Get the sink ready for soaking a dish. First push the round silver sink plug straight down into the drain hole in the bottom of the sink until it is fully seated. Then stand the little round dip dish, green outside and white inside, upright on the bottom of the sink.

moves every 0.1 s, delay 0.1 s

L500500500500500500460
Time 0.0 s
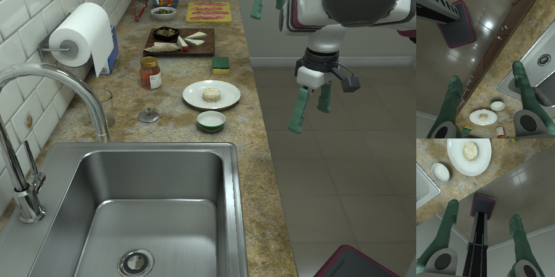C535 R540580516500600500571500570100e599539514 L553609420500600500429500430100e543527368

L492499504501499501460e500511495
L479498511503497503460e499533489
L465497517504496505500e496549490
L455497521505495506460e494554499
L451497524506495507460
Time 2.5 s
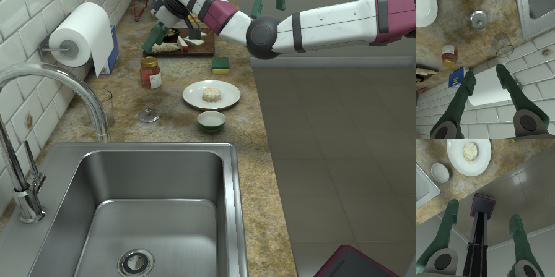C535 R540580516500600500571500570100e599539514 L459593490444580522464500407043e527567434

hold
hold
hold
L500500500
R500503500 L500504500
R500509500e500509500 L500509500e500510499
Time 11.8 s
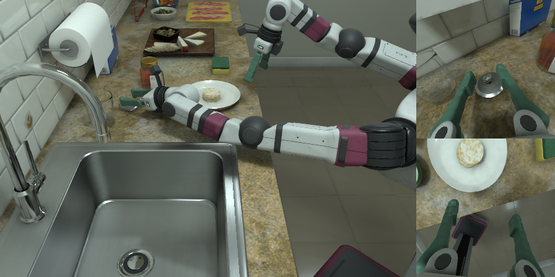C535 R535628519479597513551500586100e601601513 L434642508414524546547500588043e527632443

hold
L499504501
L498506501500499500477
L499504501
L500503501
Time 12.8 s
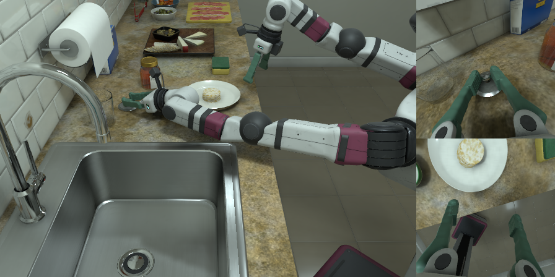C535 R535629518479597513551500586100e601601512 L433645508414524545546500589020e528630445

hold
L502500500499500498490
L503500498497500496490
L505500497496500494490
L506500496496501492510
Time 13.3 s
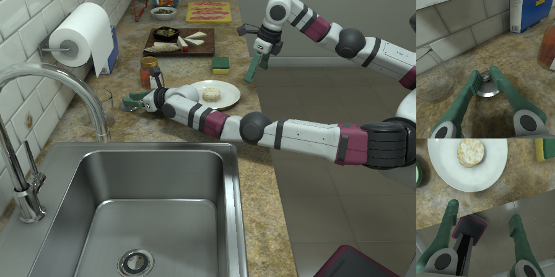C535 R535629518479597513551500586100e601601512 L434645508415528544546500589019e527630444

L508500495495501490500
L510500494494501489500
L511500494494501489500
L512500493494501488500
L514500492494501488496
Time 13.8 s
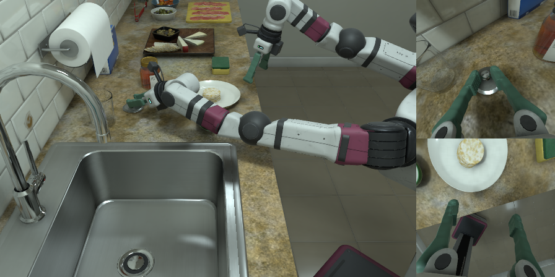C535 R535629518479597513551500586100e601601512 L439645505422547542548500588024e527628443

L515500491493501488500
L513500492494500491500
L507500497497500495500
hold
L500500500
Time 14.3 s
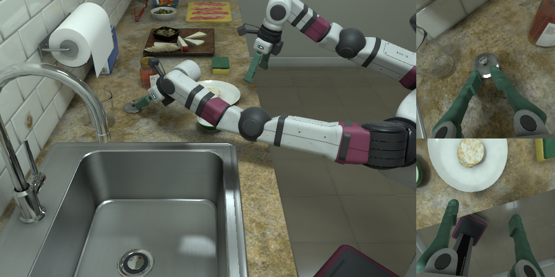C535 R535629518479597513551500586100e601601512 L445645501432564537549501587020e526624442

hold
hold
L500500500500500500511
hold
hold
hold
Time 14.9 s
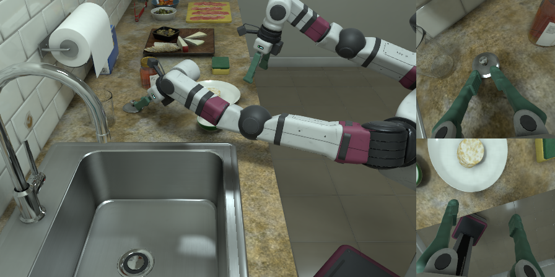C535 R535629518479597513551500586100e601601512 L445645501433564537549500587020e526624442

L501499500
hold
L499500500500500501510
L497499501502500502500
L494498503503500505500
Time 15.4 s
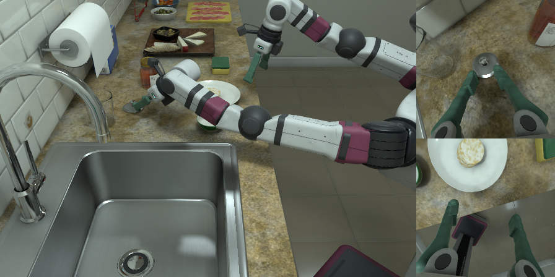C535 R535629518479597513551500586100e601601512 L445645501433564537549501587035e526624442

L490497505505499508500
L488498507506499510500
L487499508506500511500
L487501507506500511500
L489502505505499509500
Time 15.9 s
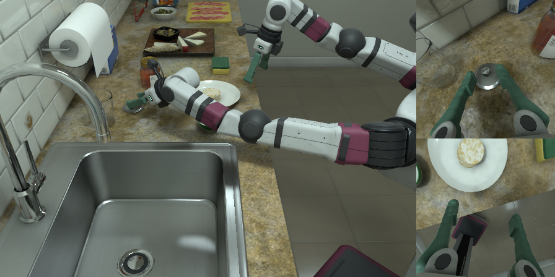C535 R535629518479597513551500586100e601601512 L439644504424550542548500588041e526627442

L492502504504499507473
L496500503503500505500
L498500502501500503500
hold
L500500500
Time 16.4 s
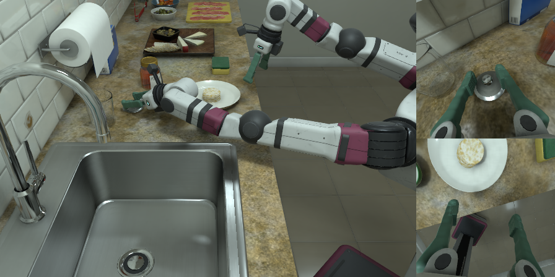C535 R535629518479597513551500586100e601601512 L435645506418538544547500588037e527628444

hold
hold
hold
hold
R500497500 L500498500
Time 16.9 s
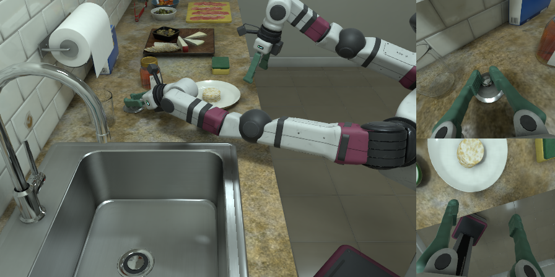C535 R535629518479597513551500586100e601601512 L435645506418537544547500588016e527628444

R500492500e500492500 L500492500e500494499
R501485500e499488501 L501484500e500487499
R501480500e500480500 L501479500e500481499
R501475500e502471496 L501475500e500478500
R500476500e501473497 L501476500e500479500
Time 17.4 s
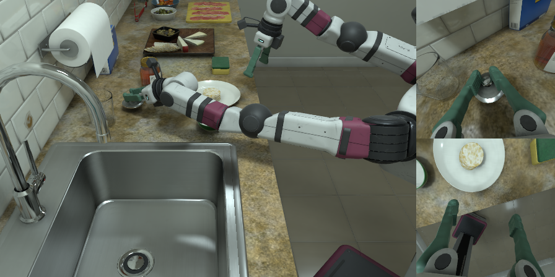C535 R535623518479597513551500586100e601594512 L435639506418537544547500588016e527622444

R500478499e500478499 L500478499e500480499
R500480500e500480500 L500479500e500480500
R500482500e500482500 L500481500e500481500
R500482500e500482500 L501481500e500482500
R500481500e500481500 L501481500e500481500
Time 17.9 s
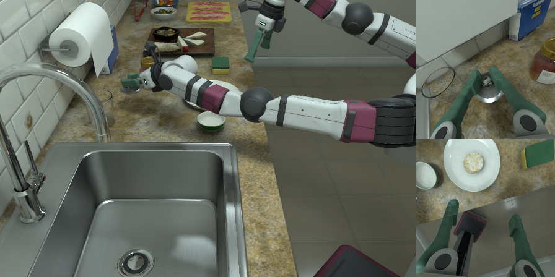C535 R535611518479597513551500586100e602581511 L435627506418538544547500588016e527611444

R500479500e500480500 L500479500e500479500
R501479500e500480501 L500479500e500479501
R501481500e500481500 L501480500e500481500
R500482500e500482500 L501482500e500482500
R500482500e499484502 L500483500e500481500
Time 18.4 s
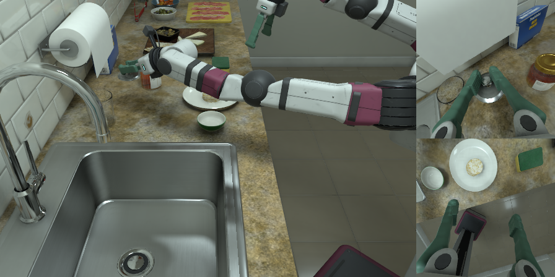C535 R535600518479597513551500586100e602570511 L435616506418538544547500588016e527600444

R500486500e498491504 L500486500e500482500
R500492500e498496503 L500492500e500489500
hold
L500500500
hold
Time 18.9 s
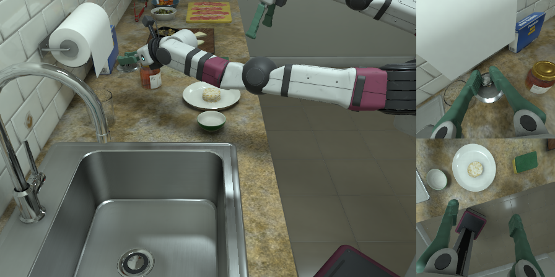C535 R535594518478597513551500586100e601566512 L435610506418537544547500588016e527593444

hold
hold
L506505493
L511513485
R500500499 L515521478
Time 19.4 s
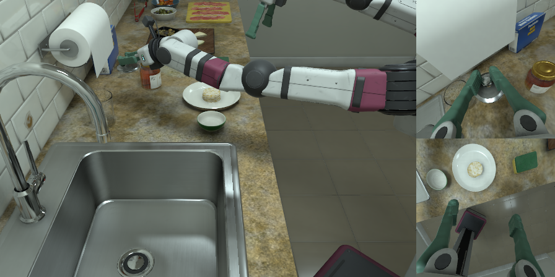C535 R535594519479597513551500586100e601565512 L436611505418537544547500588016e527597442

L518526473501501500500
L520529472
L519530474500501500500
L517533478
L514536482500501500500
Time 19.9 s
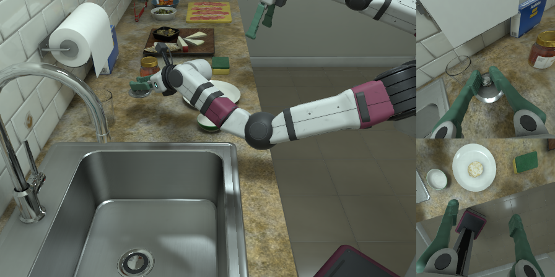C535 R534594518479597513551500586100e601566512 L446625492419537545548500588016e529619422

L510535486
L506532490
L504524495
L502516498500500500515
L501508499
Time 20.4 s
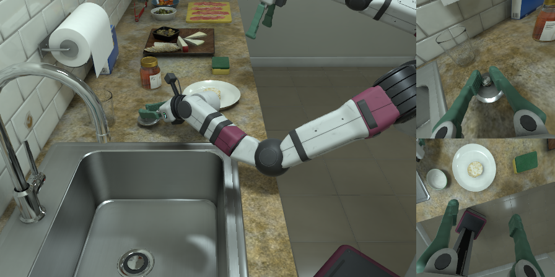C535 R534594518479597513551500586100e601566512 L451642485419537545549500587016e534629414

hold
L501500500
hold
hold
L500500500500500500511
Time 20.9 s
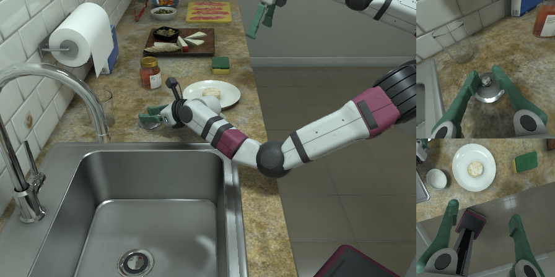C535 R535594518479597513551500586100e601566512 L451645485419537546549500587031e535630414

L500500500498500497500
L501500499496499493500
L502501499494498489500
L503501499493498487500
L503500498492499485500
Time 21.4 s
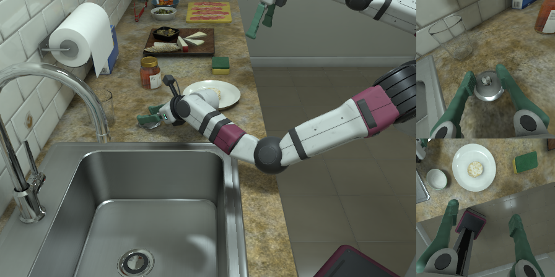C535 R535594518479597513551500586100e601566512 L451645484422547542548500588042e533627416

L503500498491499484500
L503500498492498484500
L504499498492498484500
L503499499492498484500
L502499500492498485500
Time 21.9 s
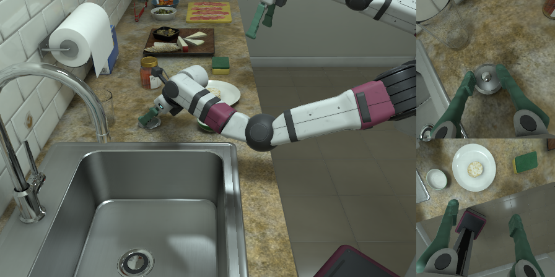C535 R535594518479597513551500586100e601566512 L453645483439573531545500589042e528617424

L501499500493499488500
L501499500495499491500
L501499500498499494500
L501499500499500498500
hold
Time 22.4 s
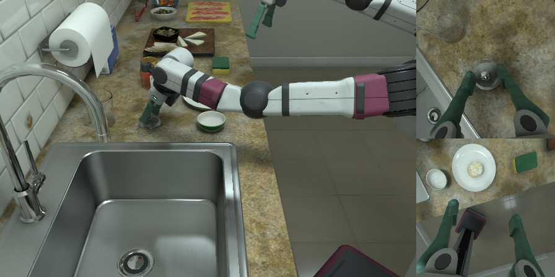C535 R535594519479597513551500586100e601566512 L453645483456587522543500590042e525603435

hold
L499503499
L498505499500500500470
L498504500
L499502500
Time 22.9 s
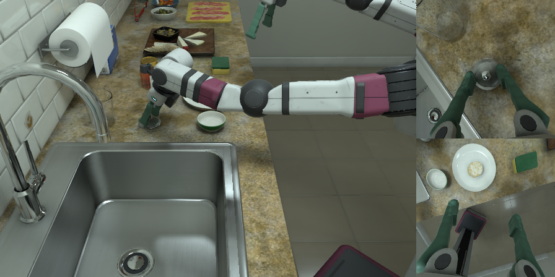C535 R535594518479597513551500586100e601566512 L453646483456587521543500590042e525602435

hold
hold
hold
L500500500
hold
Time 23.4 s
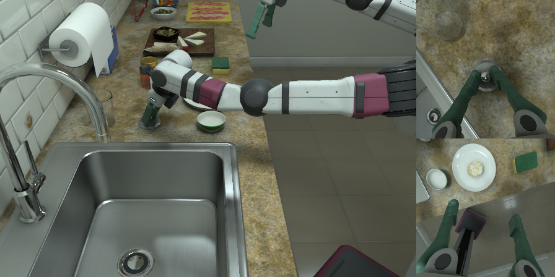C535 R535594518479597513551500586100e601566512 L453647483456587521543500590020e525602435

hold
L500487493500498500500
L500474484500497500500
L500472469500496500500
L500478456500494500500
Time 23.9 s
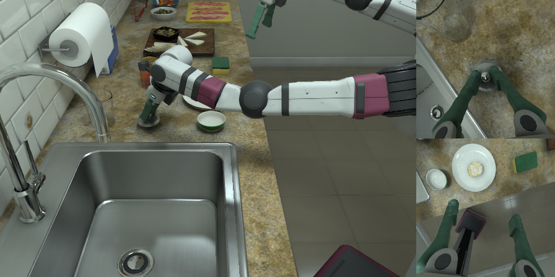C535 R534594519479597513551500586100e601566512 L453641480455587520541500591019e525602432

L499488448500492499500
L499498445500491499500
L499504445500492500500
L499508445500492500500
L500513447500491499500
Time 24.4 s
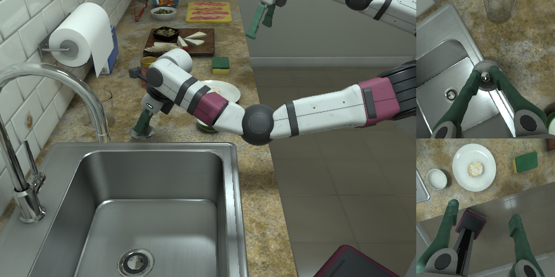C535 R534594518479597513551500586100e601566512 L452636453452587514528500596019e524606410

L500517449500491499500
L500523451500491500500
L500527453499491500500
L500531456499491500500
L500535459500492500500
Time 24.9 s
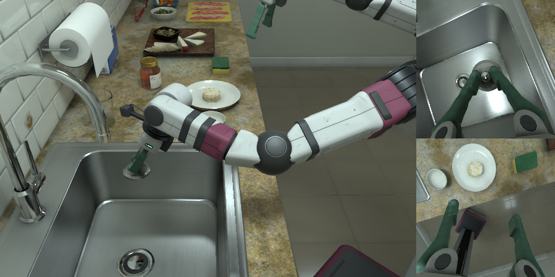C535 R535594518479597513551500586100e601566513 L452647425451587506511500599019e529608390

L500536460500492500500
L500536460500491500500
L500537461499491500500
L500537462499492501500
L500537468500493501500
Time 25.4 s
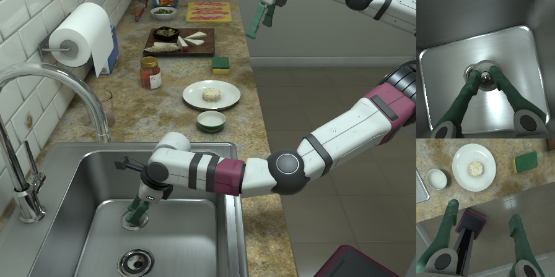C535 R535594518479597513551500586100e601566512 L452668402452587498495500600019e534613383

L501536476500495500500
L501529487499497500500
L500520496
L500509501
hold
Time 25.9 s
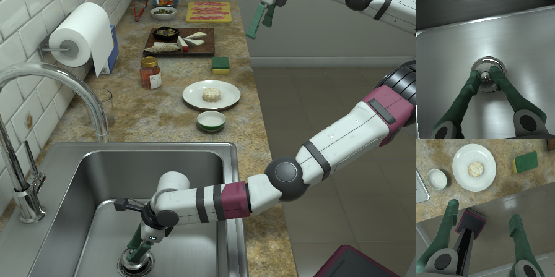C535 R534594518479597513551500586100e601566512 L452685391452587494487500599019e535619386

L501500501
L501500500
hold
L500501500
L500504500501501500500
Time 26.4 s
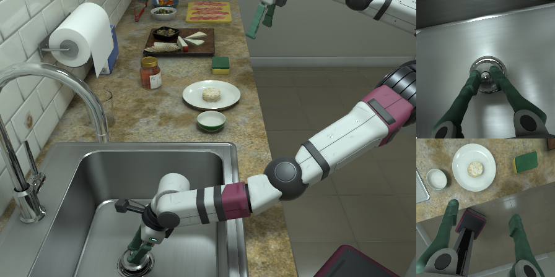C535 R535594518479597513551500586100e601566512 L452685391451587493487500599019e535620386

L500505501
L500504501500500501500
L500504500
L501504500
L500504500
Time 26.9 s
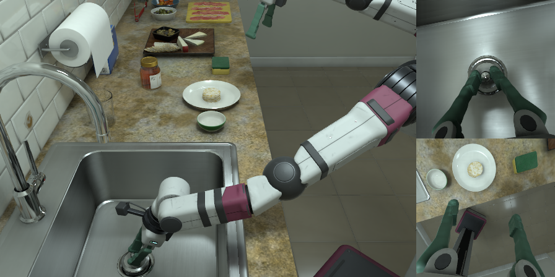C535 R535594518479597513551500586100e601566512 L452688391451587494488500599019e535621388

L500503500
L500502501
L501502500
L501503500
L501504500
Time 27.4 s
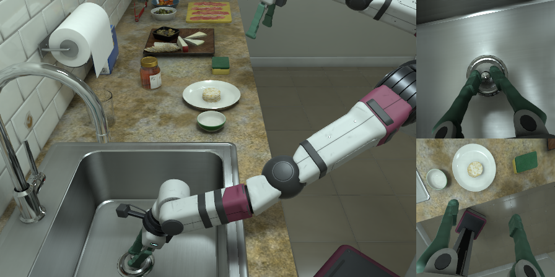C535 R535594518479597513551500586100e601566512 L452689391451587494488500599019e535621389

L501505500
L501506500
L500501500
hold
hold
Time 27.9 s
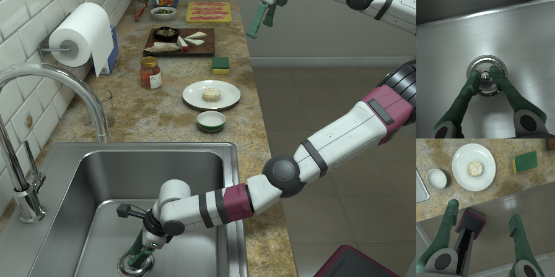C535 R535594518478597513551500586100e601566512 L452689391450587494488500599019e535621389

hold
hold
hold
L501501500500500500510
L501501500500500500509
hold
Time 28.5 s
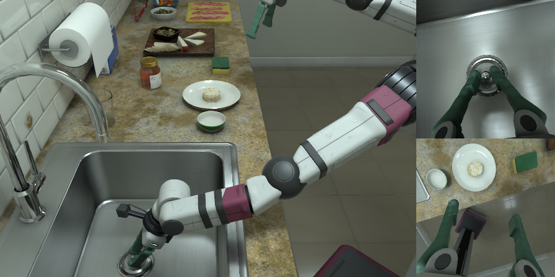C535 R535594518479597513551500586100e601566512 L452689391451587494488500599019e535621389

hold
hold
hold
L502496500500500500514
L508484501
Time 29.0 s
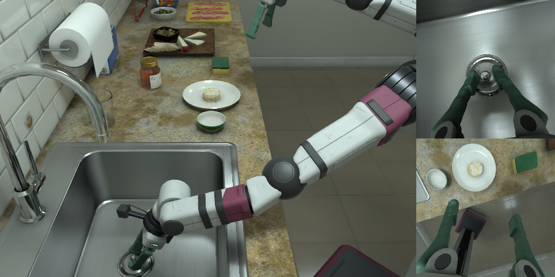C535 R535594518479597513551500586100e601566512 L452690392451587494488500599028e535621389

L515471505500502499540
L520461513500506499540
L522457522500510498540
L521459531500514497540
L518462536501516497540
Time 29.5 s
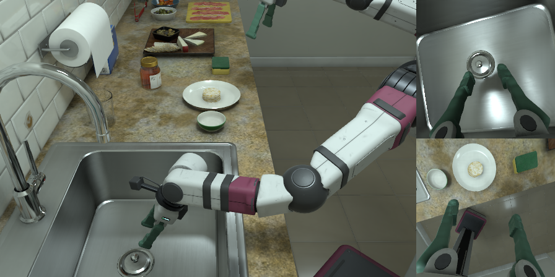C535 R535594518479597513551500586100e601566512 L461671398451587499498500600051e540614374

L517463538501517497540
L517463538500518497535
L518463539500518497500
L519464540500518497500
L520467542499519498500
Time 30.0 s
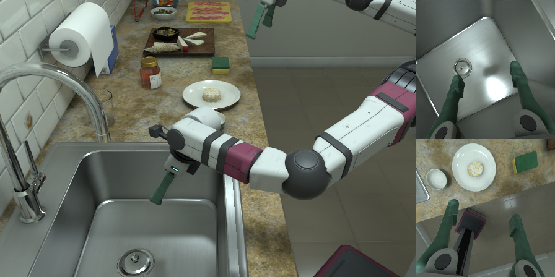C535 R535594518479597513551500586100e601566512 L471652419458590514530500595096e538604371

L521471543499519498500
L523475545500519497500
L524479546499519497500
L526485546499518498500
L527489547499517498500
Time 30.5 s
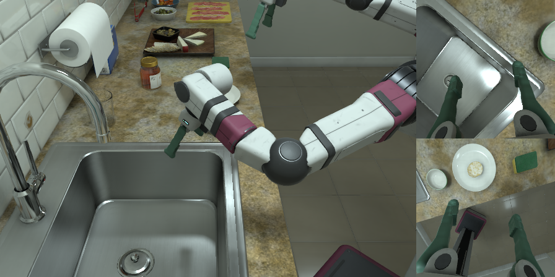C535 R535594518479597513551500586100e601566512 L483638443468591525562500579100e532604381

L528493547499517498500
L528496546499516499500
L527497543499515499500
L523497537499513499500
L517498526499510499500
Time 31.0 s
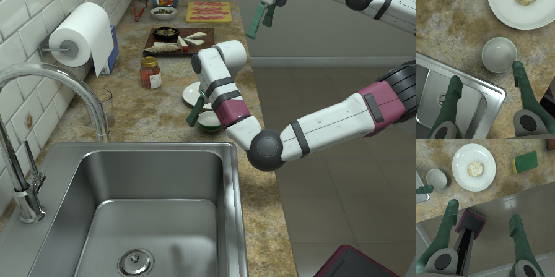C535 R535594518479597513551500586100e601566512 L498635468479593531582500557100e528614402

L511499516500506499500
L505499507
hold
hold
hold
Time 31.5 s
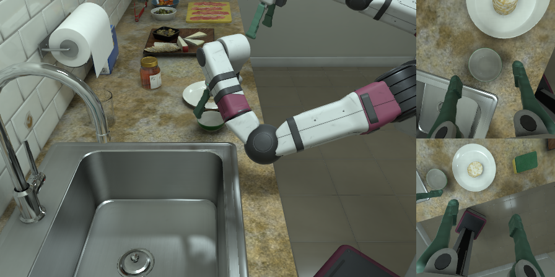C535 R535594518479597513551500586100e601566512 L502634474482593532586500550100e528617410

L497511503
L494522507
L494525508
L495523508500500501470
L497518506
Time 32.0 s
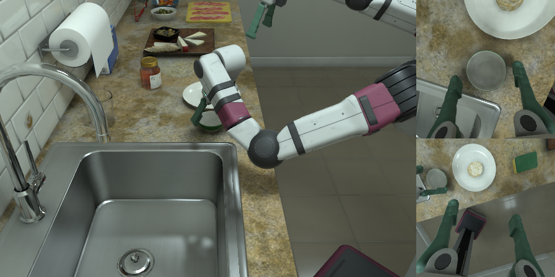C535 R535594518479597513551500586100e601566512 L500643477482593532586500550100e529621412

L498512504
L499506502
hold
hold
hold
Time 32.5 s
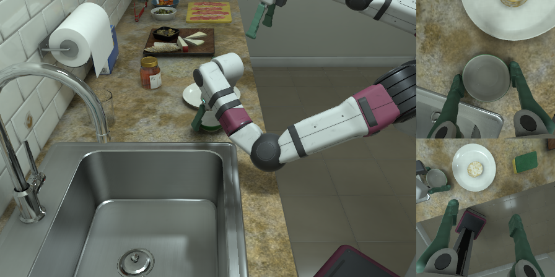C535 R535594518479597513551500586100e601566512 L499648479481593532586500550087e531625413

hold
hold
L498487493501499500500
L494475484501497500500
L489473472500493500500
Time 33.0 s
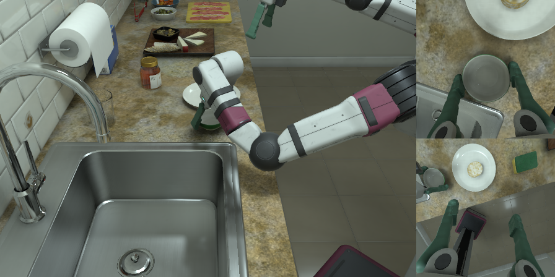C535 R535594519479597513551500586100e601566512 L498644477481593532586500551086e531623412

L485478461500490500500
L481488454500489500500
L480498451500488500500
L480503451500487500500
L480504451500487500500
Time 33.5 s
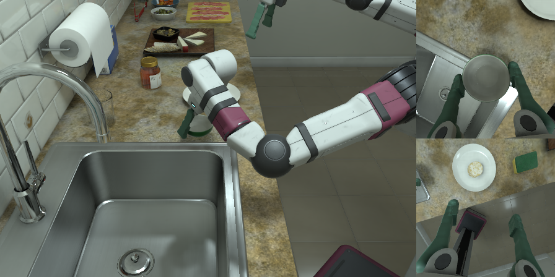C535 R535594518479597513551500586100e601566512 L489637453475593528574500568086e529611393

L480508452500488500500
L480513454499488500500
L481522458499487500500
L483530463500488501500
L485539471500490501500
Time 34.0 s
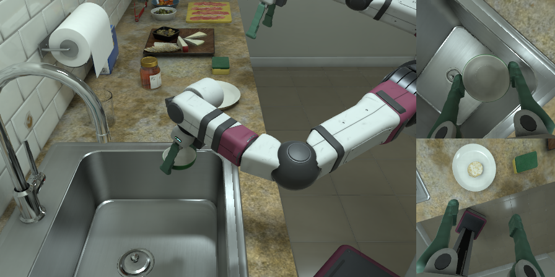C535 R535594518479597513551500586100e601566513 L478645428470593521556499583086e535602376

L488545478499491500500
L490549486499492500500
L492551492500494501500
L494551494500495501500
L495548494499495500500
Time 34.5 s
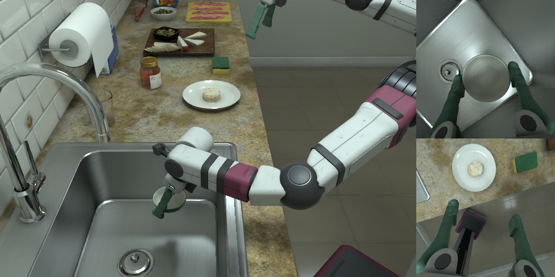C535 R535594518479597513551500586100e601566512 L471672419467593517543499590086e539614376

L496540497499496500500
L498531499500497501500
L500521501
L501513501
L500506501
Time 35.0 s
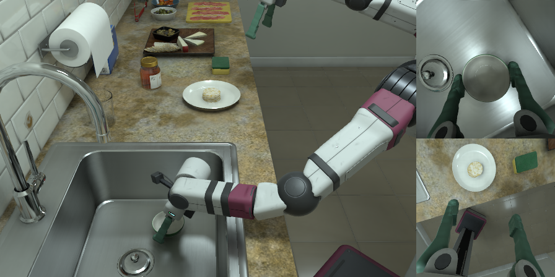C535 R534594518479597513551500586100e601566512 L470690417465593514537500593086e541626382

hold
hold
hold
L501501501500500499514
hold
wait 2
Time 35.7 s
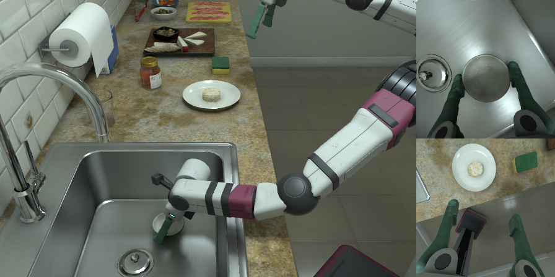C535 R535594518479597513551500586100e601566512 L470690417466593514538500593086e541626383

hold
hold
hold
L500499500
L502492499
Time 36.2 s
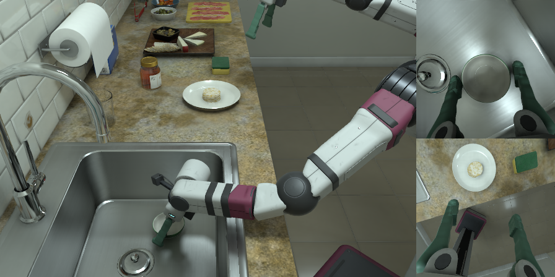C535 R535594518479597513551500586100e601566512 L470691417466593514538500593100e541627383

L506479497
L510465496
L511455496
L508449497
L504448499
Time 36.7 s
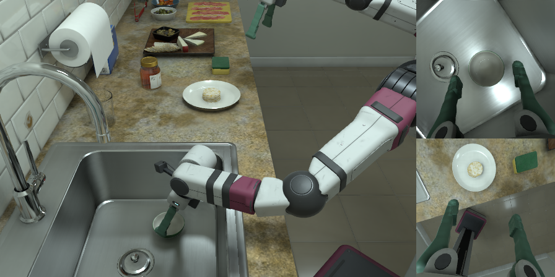C535 R535594518479597513551500586100e601566512 L473677416465593514537500593100e541618375

L500450501
L498453501
L499462501
L499473501
L499484501
